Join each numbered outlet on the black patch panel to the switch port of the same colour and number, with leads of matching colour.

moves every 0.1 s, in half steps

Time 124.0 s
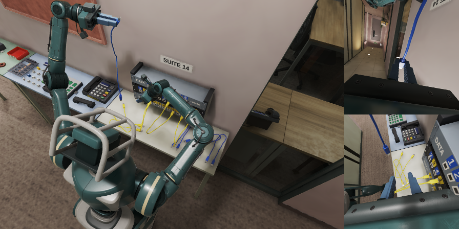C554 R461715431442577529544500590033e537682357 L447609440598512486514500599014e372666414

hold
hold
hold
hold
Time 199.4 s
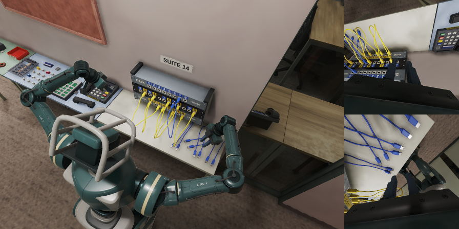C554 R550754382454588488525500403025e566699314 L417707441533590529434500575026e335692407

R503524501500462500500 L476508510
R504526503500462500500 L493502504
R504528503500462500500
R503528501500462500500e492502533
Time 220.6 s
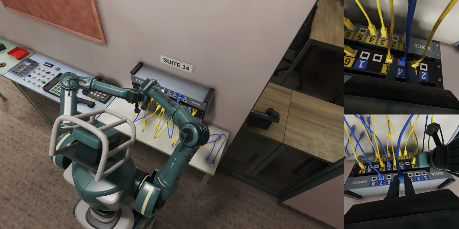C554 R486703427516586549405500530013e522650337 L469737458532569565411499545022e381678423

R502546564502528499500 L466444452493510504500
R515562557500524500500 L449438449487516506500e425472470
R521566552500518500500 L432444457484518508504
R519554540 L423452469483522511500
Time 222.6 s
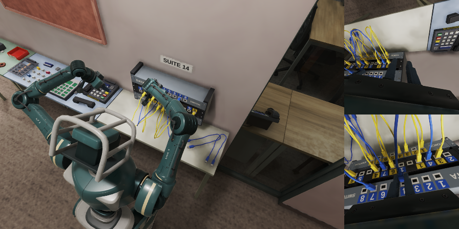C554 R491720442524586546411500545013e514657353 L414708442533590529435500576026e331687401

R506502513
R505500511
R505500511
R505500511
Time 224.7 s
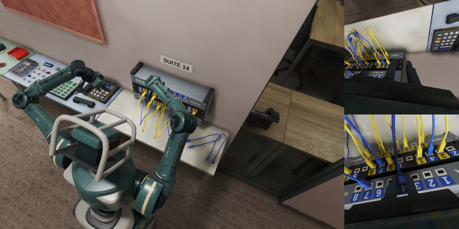C554 R494720447524586546411500545021e514660356 L414708443533590528435500576026e332687401

hold
R500498500
R501488502
R499474498
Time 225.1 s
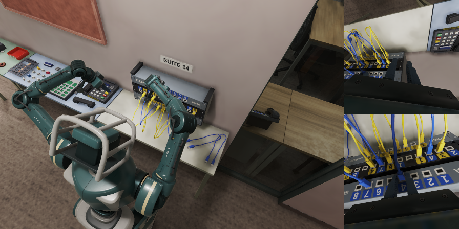C554 R494718447524586546411500545021e514660356 L414708442533590528435500576026e331687401

R489448477501498502500
R477430453500492500500
R468434435498480501500e515460444
R464454426498470501504
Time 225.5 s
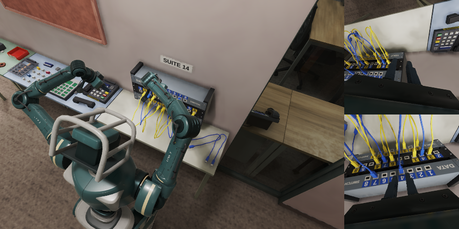C554 R488705436518586548407500536021e516654348 L414708442533590528435500576026e331687401

R464472426498466501500
R465482428498464501500
R468492433496462500500
R471498436496462500500e540500463
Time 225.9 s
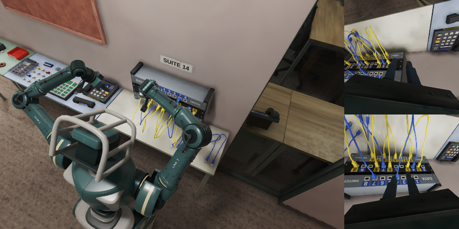C554 R481702421505587550400500509025e525651337 L414708442533590528435500576026e332687401

R480508441498462501500e542506464
R492514442498462501500 L500500500
R506522448496464500500
R517526452496464500500
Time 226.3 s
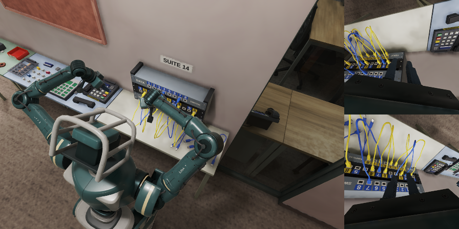C554 R480705409491587548402500482025e535654330 L414708442533590528435500576026e332687401

R524530457497462499500
R529532464497462499500
R532532469497464499500e552544475
R533532473497464499500e548546475
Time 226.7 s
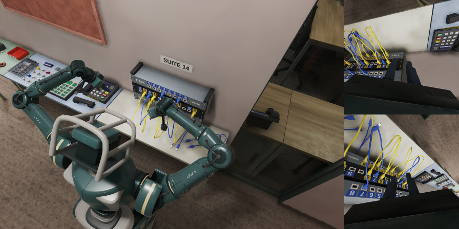C554 R486712402479588542411500455025e548664325 L414708442533590528435500576026e331687401

R534530474497462499500e542548477
R535532476497462499500e539548479
R537530480499462498500
R537530480499464498500
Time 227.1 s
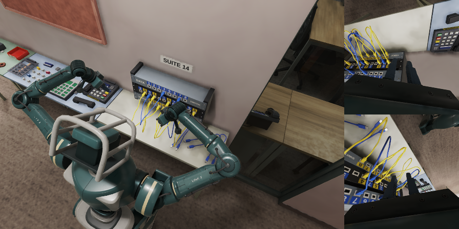C554 R494719397469589534427500432025e556674320 L414708442533590528435500576026e332687401

R538530482499464498500
R536530482499462498500
R537530484498462496500
R537530484498462496500
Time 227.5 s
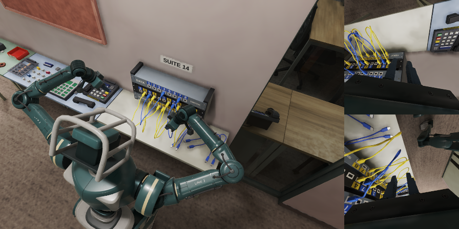C554 R502725393462590523448500414025e561683317 L414708442533590528435500576026e332687401

R537530484499462498500e511524490
R538530486499464498500
R540530485499464498500
R540532485498462496500
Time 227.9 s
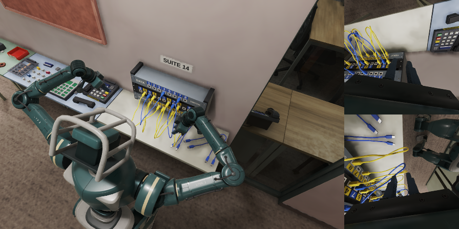C554 R510732389458590511474500403025e563689316 L414708442533590528435500576026e332687401

R539532488500462496500
R539530488501462497500
R540530487501464497500
R540530487501464497500e502510504
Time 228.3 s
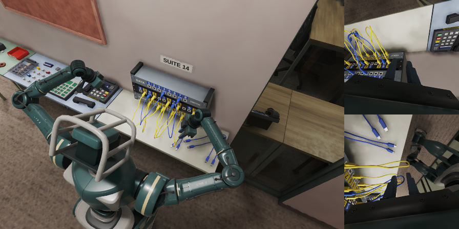C554 R519738387458591500501500400025e565694316 L414708442533590528435500576026e332687401

R541532489501462497500
R541532489501462497500
R544534485500462496500
R544534485500462496500
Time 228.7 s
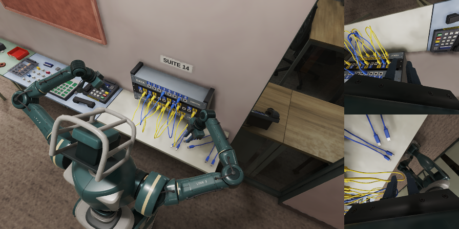C554 R528745384462592489529500404025e565697317 L414708442533590528435500576026e331687401

R545534487501462497500
R545536487501462497500
R548536485501464497500e500506504
R551538486501464497500
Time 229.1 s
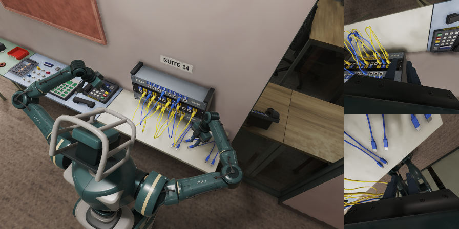C554 R538753381467592479554500416025e565699318 L414708442533590528435500576026e331687401

R553538485501462497500
R548538485501464497500
R531526491502478499500
hold
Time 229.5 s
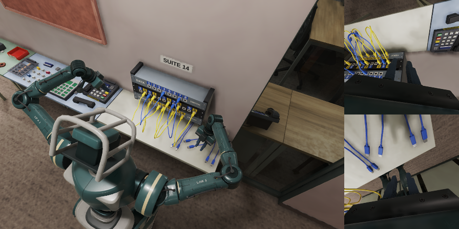C554 R546760378473593474570501429025e566702319 L414708442533590528435500576026e332687401

R502500499
hold
R504502498500498500500
R525522492499484498500
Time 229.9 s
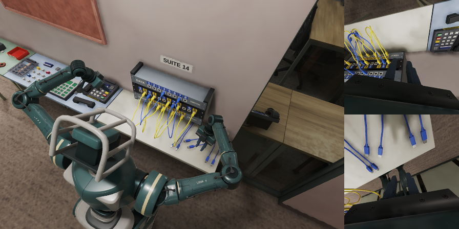C554 R547760378473593473572501430025e566702318 L414708442533590528435500576026e332687401

R551542486501470497500
R571556481502466499500
R578562478502468499500e503520496
R577566476502480499500e503518496
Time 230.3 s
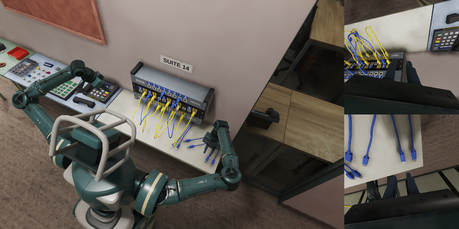C554 R562772374481593469586501449025e566706318 L414708442533590528435500576026e332687401

R572566478e502520495
R552558484
R531546491
R513524498
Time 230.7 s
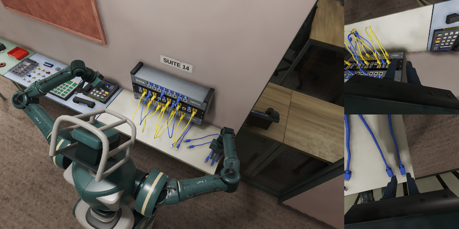C554 R572784371481593469586501450025e566711318 L414708442533590528435500576026e332687401

R503508501
hold
R500500500
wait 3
R501508497
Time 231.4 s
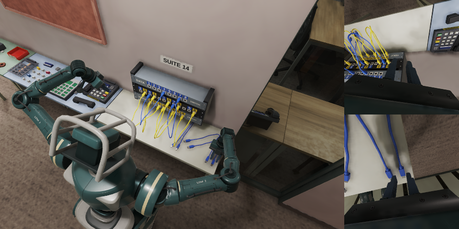C554 R572784371481593469586501450025e566711318 L414708442533590528435500576026e332687401

R501518493499500498500
R500528491
R496530493
R497524495
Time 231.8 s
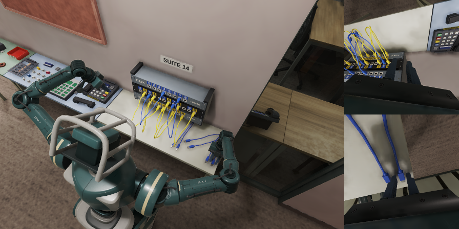C554 R572790369482593469586500450025e566713318 L414708442533590528435500576026e332687401

R498514496
R499506498
R500502500
R500502500498500501474
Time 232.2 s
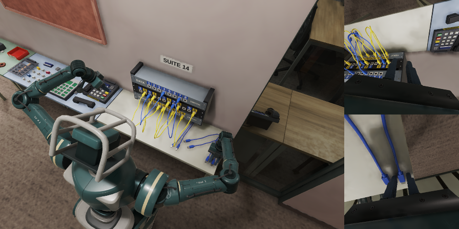C554 R572791369482593469586500450025e566714318 L414708442533590528435500576026e332687401

hold
hold
hold
hold
hold
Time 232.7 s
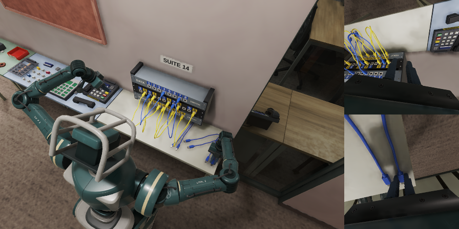C554 R572791369482593468586500450013e566714318 L414708442533590528435500576026e332687401

R504482503 L500500500500500500508
R508458507
R511426517502506499500e499470503
R514406520500512500500e498462505 L500500500
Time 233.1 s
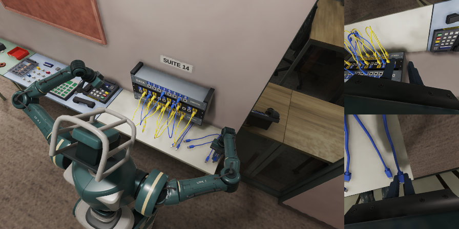C554 R574780371481593469585500447013e566711318 L414708442533590528435500576034e331687401

R512394521500518500500e498462510
R511392522500524500500e496462511
R507394523500528500500
R504394522500532500500 L504498498
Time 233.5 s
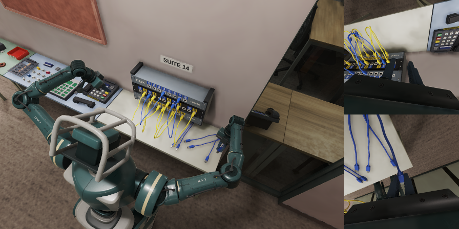C554 R576757376476593473574500432013e565702320 L414708442533590528435500576034e332687401

R497394521500534500500 L517498494496494500500
R492394520498536501500 L536500487491488500500
R487398520498536501500e488460512 L555500480486480498500
R483404519500538500500e489458510 L566500477480474496500
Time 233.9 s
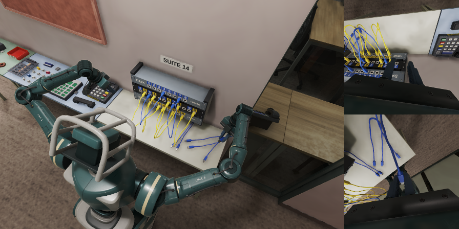C554 R574734380469593480553500415013e563695322 L423708439531592525427507568034e337682404

R480406519500538500500e486456503 L566498477479472497500
R479410517500538500500e482446504 L562498477477472498500
R477412516500538500500e480442505 L557500479477472498500
R474414515500538500500e479448502 L553500481478472495500
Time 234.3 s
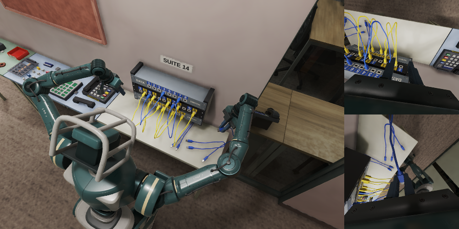C554 R569715384465593490527500404013e560684323 L436707434528595515414518549034e348673408

R474416515499538503500e477450502 L551498482478470495500
R472418516500536504500e473448504 L549498483479470497500
R474422515501534511500e470448506 L547498482479472497500
R475428512499534516500e467450509 L545500483479472497500
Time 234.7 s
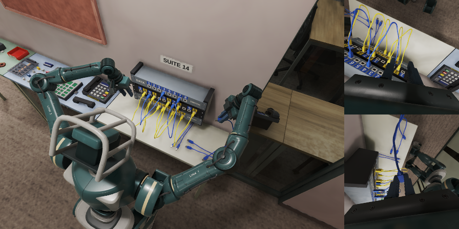C554 R563698387458591500500500400013e554673324 L447707431528596506407526525034e358668410

R475428512501534520500e467454509 L546498484478472495500
R473430513502532519500e470460506 L546498484478472495500
R473430513505532520500e479472502 L543500483477472498500
R473430513506532522500e491486495 L543500483477472498500
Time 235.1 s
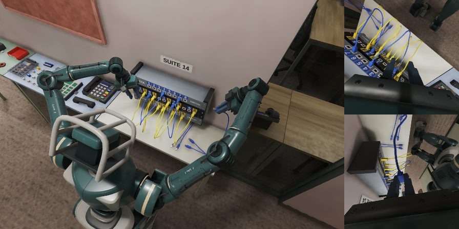C554 R557682390447584513476500403013e548664325 L456707427530595496405530500034e367665412

R473432513506530522500e504498489 L544498485479472497500
R471430514508530521500e508502485 L544498485479470497500
R471430514508530521500e506504481 L543500483479470497500
R470428512511532522500e508500476 L543500483478472495500
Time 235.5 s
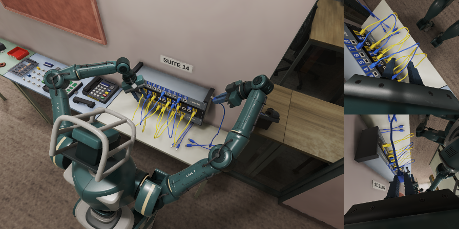C554 R551667393440574531454500411013e549664322 L466707424534593487408530474034e374664413

R469426513512532521500e508500471 L544498485478472495500
R469424513511530519500e507502474 L543498483479472497500
R467422514514530520500e508498476 L545498483479472497500
R468420516516530519500e507502477 L546500484479472497500e527512514
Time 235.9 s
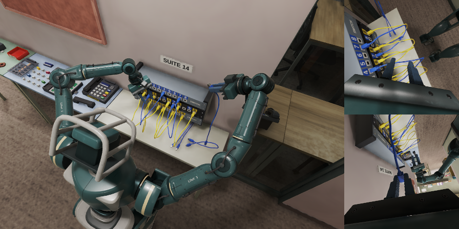C554 R544651396440561551435500424013e550664317 L475706420540590480417526451034e380663413

R467418514518528518500e506504484 L548500484479470497500e528524520
R466416517518528518500e506504490 L548498484479470497500e526524516
R463412516520526519500e505504496 L551498482478472495500e529520515
R461408517522524518500e500500500 L552498479476472496500e530518512
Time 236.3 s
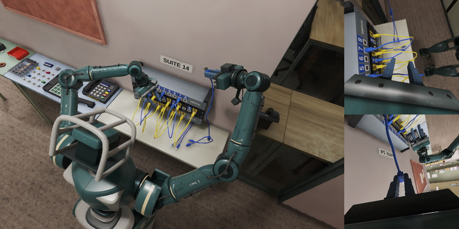C554 R537632399445545571421500439013e551664315 L486706416547585475430518431034e386668417

R460404517524522517500 L554500478477472498500e532512507
R458398518527520518500 L558498478479472497500e536512505
R455394517527512518500 L564498476479472497500e540514505
R458398518526504516500e473480531 L567498474479472497500
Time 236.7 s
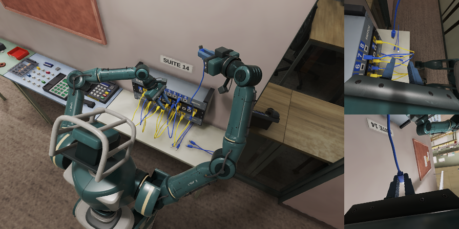C554 R528610403450524583414500448013e547660316 L499706411554580472447506415034e395670419

R468420516522500514500e478486533 L559500476483476497500
R479446512516500510500 L544500481488484497500
R488470503509500505500 L523500489495492498500
hold
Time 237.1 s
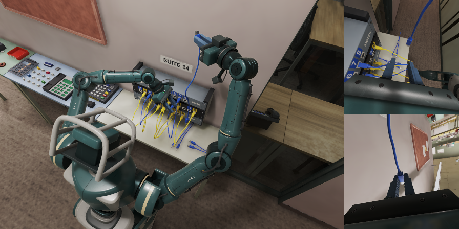C554 R524600405449513585414500448013e543657321 L507706408558577472456500410034e401670417

hold
hold
L500498500
hold
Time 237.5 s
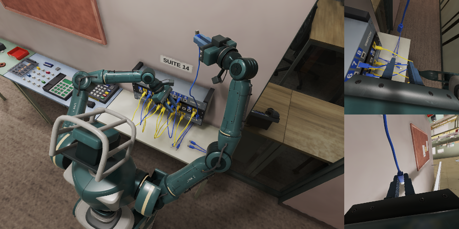C554 R524600405449513585414500448013e543657321 L507706408558577472456500410034e401670417

hold
hold
hold
hold
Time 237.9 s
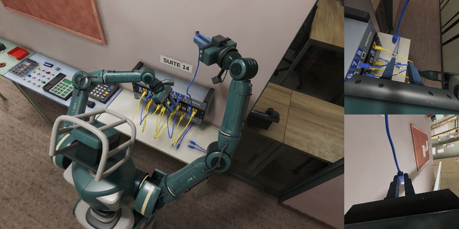C554 R524600405449513585414500448013e543657321 L507706408558577472456500410034e401670417

hold
hold
hold
hold
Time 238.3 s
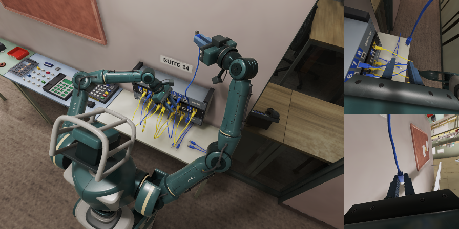C554 R524600405449513585414500448013e543657321 L507706408558577472456500410034e401670417

hold
hold
hold
hold
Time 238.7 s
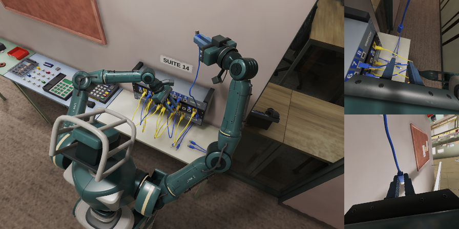C554 R524600405449513585414500448013e543657321 L507706408558577472456500410034e401670417

hold
hold
hold
hold
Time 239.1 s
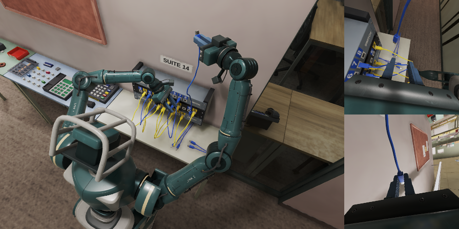C554 R524600405449513585414500448013e543657321 L507706408558577472456500410034e401670417

hold
hold
hold
hold
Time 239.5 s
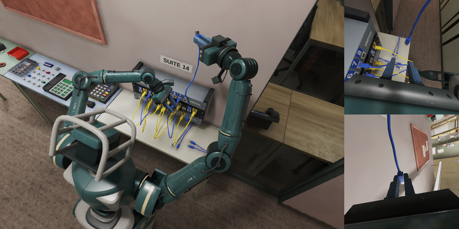C554 R524600405449513585414500448013e543657321 L507706408558577472456500410034e401670417

hold
hold
hold
hold
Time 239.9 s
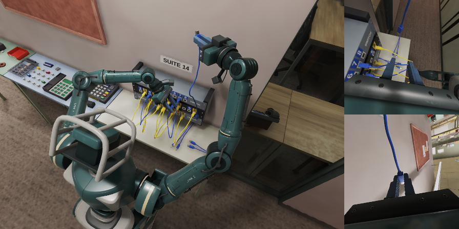C554 R524600405449513585414500448013e543657321 L507706408558577472456500410034e401670417

hold
hold
hold
hold
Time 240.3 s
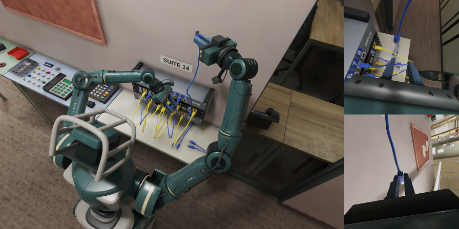C554 R524600405449513585414500448013e543657321 L507706408558577472456500410034e401670417

hold
hold
hold
hold
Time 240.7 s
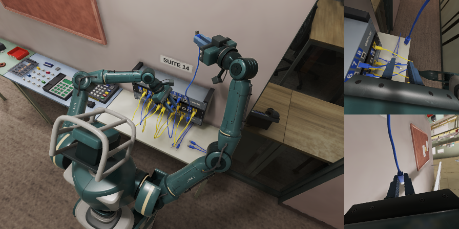C554 R524600405449513585414500448013e543657321 L507706408558577472456500410034e401670417

hold
hold
hold
hold
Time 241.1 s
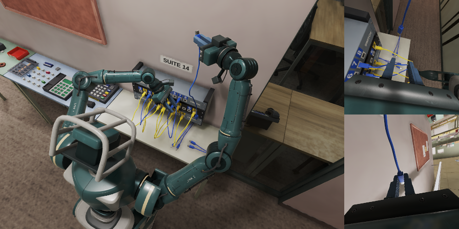C554 R524600405449513585414500448013e543657321 L507706408558577472456500410034e401670417

hold
hold
hold
hold
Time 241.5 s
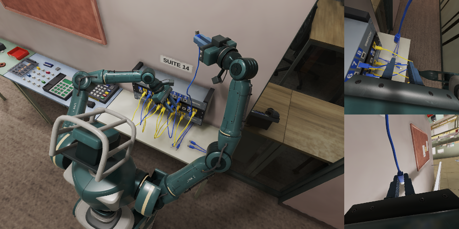C554 R524600405449513585414500448013e543657321 L507706408558577472456500410034e401670417

hold
hold
hold
hold
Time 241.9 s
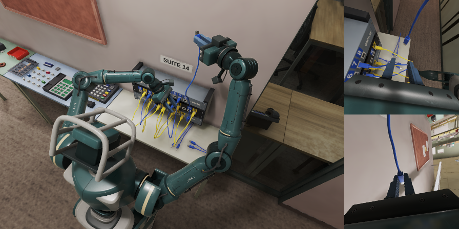C554 R524600405449513585414500448013e543657321 L507706408558577472456500410034e401670417

hold
hold
hold
hold
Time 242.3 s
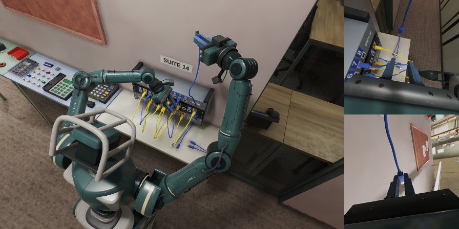C554 R524600405449513585414500448013e543657321 L507706408558577472456500410034e401670417

hold
hold
hold
hold
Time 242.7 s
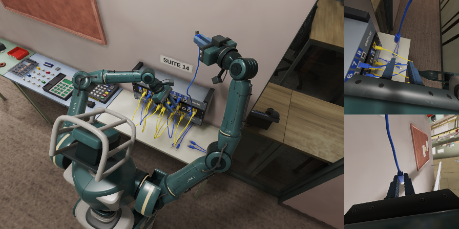C554 R524600405449513585414500448013e543657321 L507706408558577472456500410034e401670417

hold
hold
hold
hold
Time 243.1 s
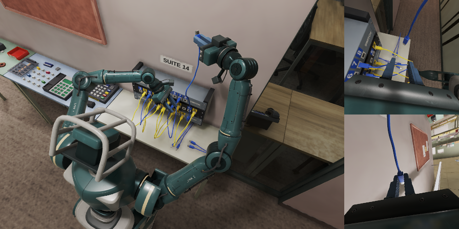C554 R524600405449513585414500448013e543657321 L507706408558577472456500410034e401670417

hold
hold
hold
hold
